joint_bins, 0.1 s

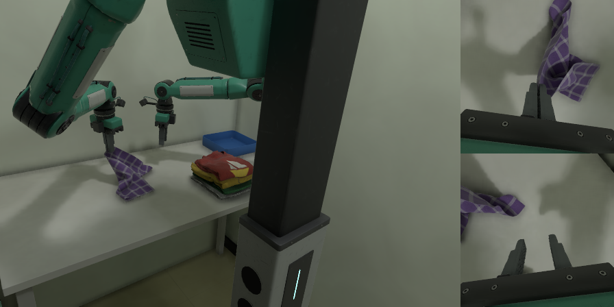R joints 37 14 -55 67 38 -80 -9, 614 -100 120, 3 4 -100, 74 -67 -1, 37. L joints 32 20 -50 78 39 -82 -30, 584 130 139, 3 -9 -100, -94 -35 0, 2. Torso joints 921. Base. Camera -489 524 603, 68 -62 -38, -64 -76 9

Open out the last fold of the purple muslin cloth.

128 127 128 127 128 128 128 86 128 129 128 128 129 128 126 0 128 128 128 128
